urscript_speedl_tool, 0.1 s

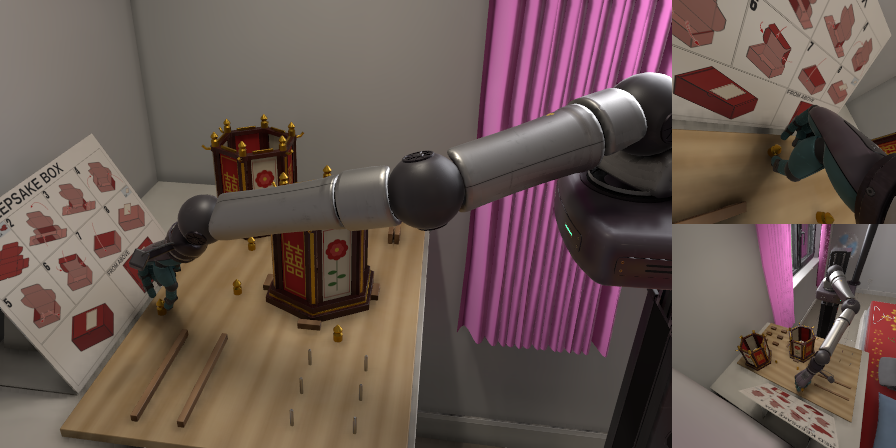R -314 646 914, -7 100 6, -77 -9 63, 18, tips 15 24 124, 15 70 125, 7 43 74, -10 41 66, -21 39 59. Base. Camera 696, 0 48 88, 100 0 0

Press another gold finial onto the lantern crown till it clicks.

speedl(in_tool([-0.001, 0.000, 0.007, 0.00, 0.00, 0.00]), a=5)
rq_move(208)
set_thumb([0.000, 0.000, 0.000])
set_index([0.000, 0.000, 0.000])
set_middle([0.000, 0.000, 0.000])
set_ring([0.000, 0.000, 0.000])
set_little([0.000, 0.000, 0.000])
set_base([0.000, 0.000, 0.00])
